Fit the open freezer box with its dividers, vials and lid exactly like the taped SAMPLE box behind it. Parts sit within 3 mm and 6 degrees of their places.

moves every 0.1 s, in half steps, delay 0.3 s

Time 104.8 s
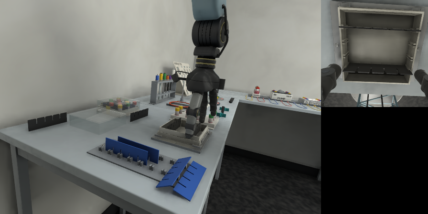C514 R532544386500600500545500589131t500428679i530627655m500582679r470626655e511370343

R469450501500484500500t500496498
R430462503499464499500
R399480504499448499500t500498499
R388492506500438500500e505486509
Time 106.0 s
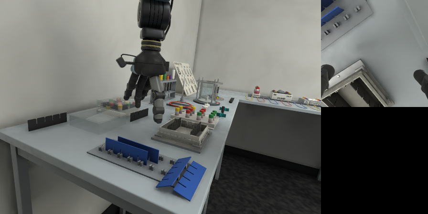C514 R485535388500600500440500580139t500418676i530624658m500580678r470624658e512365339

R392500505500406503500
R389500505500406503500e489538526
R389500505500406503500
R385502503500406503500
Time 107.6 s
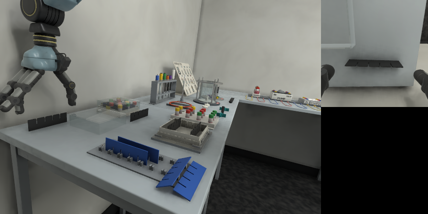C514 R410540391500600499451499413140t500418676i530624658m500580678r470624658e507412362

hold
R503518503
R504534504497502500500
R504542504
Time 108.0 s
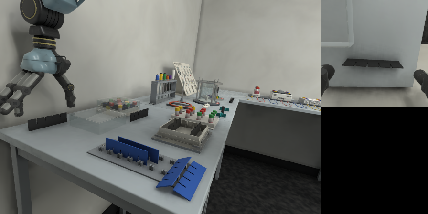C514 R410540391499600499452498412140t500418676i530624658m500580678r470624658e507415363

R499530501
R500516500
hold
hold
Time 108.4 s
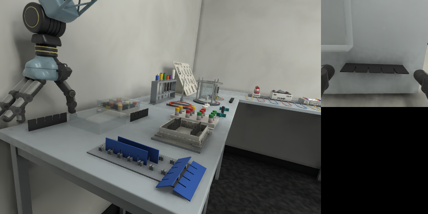C514 R410547392499600497451498413140t500418676i530624658m500580678r470624658e508421365

hold
hold
Rt500508502i500503497m500489502r500503497
Rt500512503
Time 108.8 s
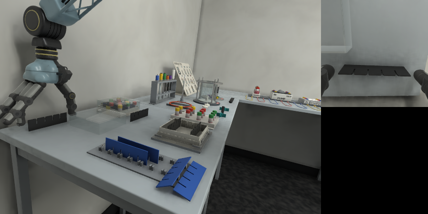C514 R410548392499600498451497413140t500418676i530624658m500580678r470624658e509423366

Rt500512503m500489502
Rt500509502i500504497m500489502r500504497
Rt500508501m500489501
Rt500510501
Rt500511502i500500499r500500499
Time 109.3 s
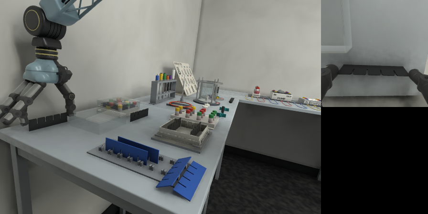C514 R410548392499600498451497413123t500426678i530624658m500572679r470624657e509423365

Rt500514502r500499501
Rt500516502
Rt500517502i500498502r500499501
hold
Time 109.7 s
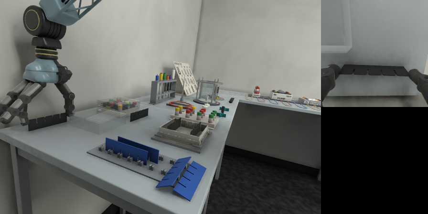C514 R410548392499600498451498413120t500428678i530627655m500571679r470627655e509423365

hold
R500474500
R504446499
R516424499e486394467
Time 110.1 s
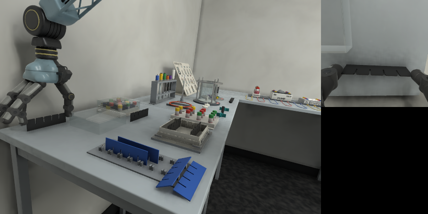C514 R410548392499600498451498413120t500433680i530624656m500576678r470625656e509423365

R537426499e490380458
R549432501500500500500
R568454501
R586476501
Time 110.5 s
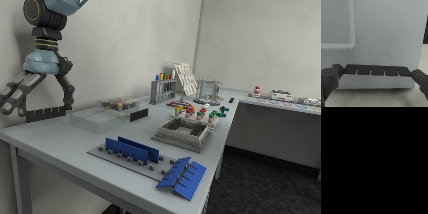C514 R413537392499600497451497413120t500433680i530624657m500576678r470625656e506404360

R599488500499500499500
R610492501497498500500
R625496502e521412508
R633500502
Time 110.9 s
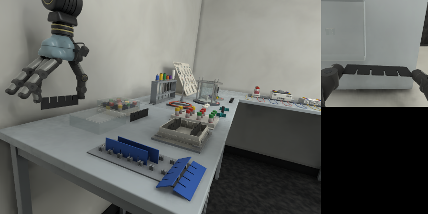C514 R427529392498600497451497413120t500433680i530624657m500576678r470625656e508382357

R633500499499500499500
R633498499497498500500
R633500502e529438554
R633500502496498498500e530446561
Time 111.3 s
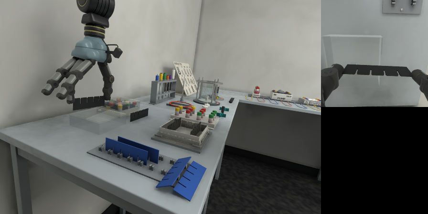C514 R452529392497600496452495412120t500433680i530624657m500576678r470625656e513364361

R633500499e534452574
R632500500497500500500e539456589
R633500502497500500500e543466596
R632500501496498498500e548474605
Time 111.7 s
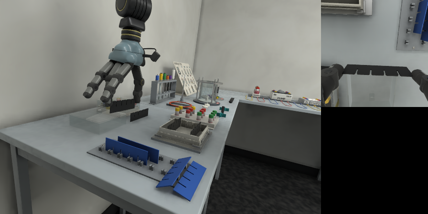C514 R476529392496600495454494412120t500433680i530624657m500576678r470625656e518354370

R625498499e552482609
R620500500497500500500e553492608
R608504501497500500500e551502602
R588520499497500500500e539522589
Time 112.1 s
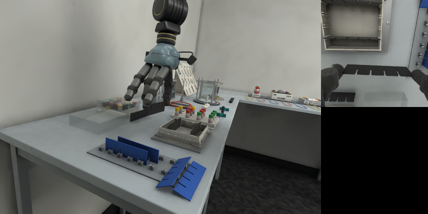C514 R503529392496600493454492411120t500433680i530624657m500576678r470625656e527346390

R558532499e523538571
R531538499e507544547
R508530500e497534524
R500520500
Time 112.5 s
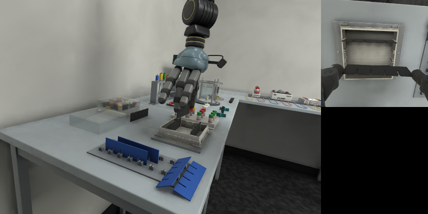C514 R524530392496600492455491411120t500433680i530624657m500576678r470625656e536347410

hold
hold
hold
hold
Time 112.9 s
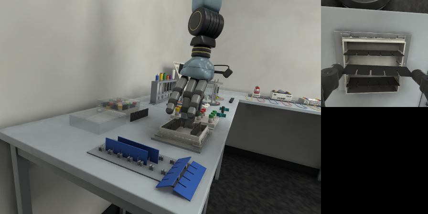C514 R528536391496600492455491411120t500433680i530624657m500576678r470625656e537354417

R500498503501498499500
R500498506503498497500
R498502504
R501508501501500499500
R501510501
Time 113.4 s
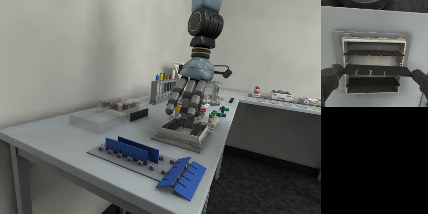C514 R528536392496600492455491411120t500433680i530624657m500576678r470625656e536354416

R501510501
R500508503
R501508504501500499500
R501508501506500498500
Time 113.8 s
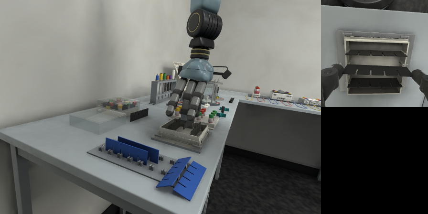C514 R528538392497600493455492411120t500433680i530624657m500576678r470625656e534355414

R499510496510500496500
R498508494510500496500
R496508496507500496500
R500508497
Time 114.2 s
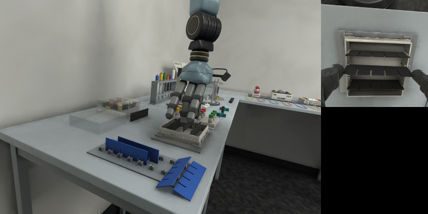C514 R528540393498600495455495411120t500434680i530624657m500577678r470625656e531356410

R501510499
R500512500
R500512500
R500512500
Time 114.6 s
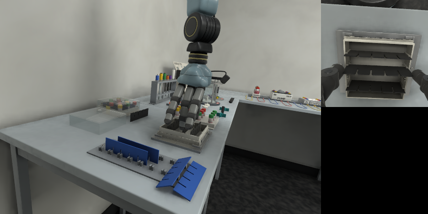C514 R528541392500600499455499411120t500434680i530624657m500577678r470625656e528357404

hold
R500502500
hold
hold
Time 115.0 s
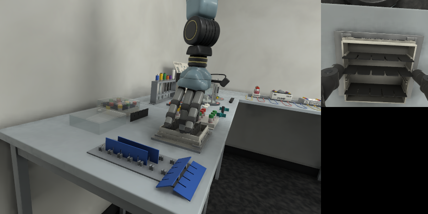C514 R528544392500600499455500411120t500434680i530624657m500577678r470625656e527360405

Rt500511501m500485502
Rt500505501m500493502
Rt500499500m500500501
Rm500501500
Rt500499500
Rt500499500m500501500
Rt500498500m500501500
Rt500493500m500505500
Rt500487498m500503500
Rt500489497i500501500m500501500r500500501
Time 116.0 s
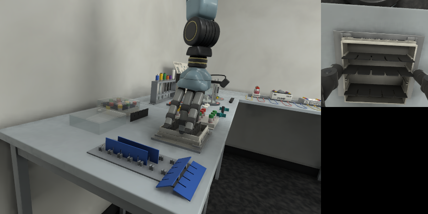C514 R528544392500600499455500411124t500432680i530624657m500579678r470625656e527360405

Rt500492497
Rt500495497m500498500
R499488501
R494468505
